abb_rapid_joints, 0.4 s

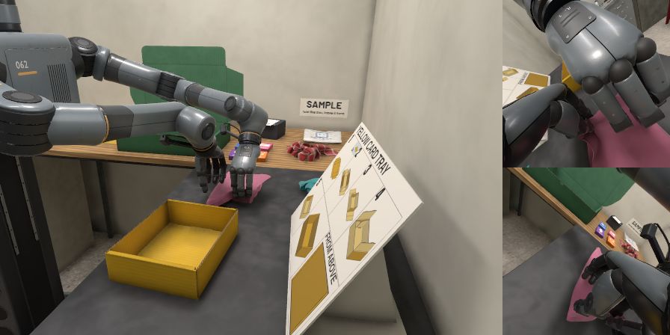R joints 66 40 -73 96 90 -48 -26, 540 56 57, 1 1 -100, 3 100 1, 42, tips 16 17 124, 26 76 125, 6 76 125, -15 76 121. L joints 61 34 -57 69 99 -65 -57, 633 45 39, -1 -1 -100, 1 100 -1, 0, tips 16 -37 125, 24 -53 126, 6 -52 126, -13 -47 121. Torso joints 633. Base. Camera 803 -809 444, -15 92 -35, 99 16 1
T_ROB_R: MoveAbsJ [66.0,39.9,-72.5,96.4,89.9,-48.4,-26.3], vmax, fine, tool0;
T_ROB_R: g_MoveTo 42.2;
T_ROB_R: Set_thumb [16.4,17.0,123.9];
T_ROB_R: Set_index [26.2,75.7,124.6];
T_ROB_R: Set_middle [5.6,75.7,124.6];
T_ROB_R: Set_ring [-15.1,75.7,121.5];
T_ROB_L: MoveAbsJ [61.2,34.2,-57.3,68.5,99.4,-65.2,-56.5], vmax, fine, tool0;
T_ROB_L: g_MoveTo 0.0;
T_ROB_L: Set_thumb [16.2,-37.1,124.8];
T_ROB_L: Set_index [24.0,-53.1,125.7];
T_ROB_L: Set_middle [5.6,-52.4,126.3];
T_ROB_L: Set_ring [-12.6,-47.2,120.9];
Set_torso [632.6];
Set_base [0.0,0.0,0.0];

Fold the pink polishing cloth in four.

T_ROB_R: MoveAbsJ [65.6,37.4,-72.0,91.6,94.0,-48.4,-37.4], vmax, fine, tool0;
T_ROB_R: g_MoveTo 43.1;
T_ROB_R: Set_thumb [16.3,17.0,124.0];
T_ROB_R: Set_index [26.5,76.4,124.5];
T_ROB_R: Set_middle [5.6,76.4,124.5];
T_ROB_R: Set_ring [-15.6,77.0,121.4];
T_ROB_L: MoveAbsJ [61.3,32.9,-57.8,66.9,98.5,-64.0,-56.1], vmax, fine, tool0;
T_ROB_L: Set_thumb [18.2,-54.6,119.0];
T_ROB_L: Set_index [23.0,-41.9,121.6];
T_ROB_L: Set_middle [5.6,-45.4,123.0];
T_ROB_L: Set_ring [-12.9,-47.1,120.9];
